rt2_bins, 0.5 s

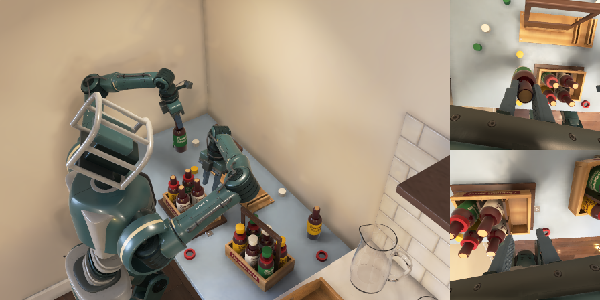R 386 13 194, -27 -5 -96, 20 -98 0, 39. L 407 265 305, 17 -2 -98, -16 -99 0, 23. Base. Camera -226 -1058 1440, 40 63 -66, 84 -55 -2

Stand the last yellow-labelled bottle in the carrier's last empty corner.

0 195 60 126 133 99 105 159 93 43 140 127 129 126 224 128 128 128
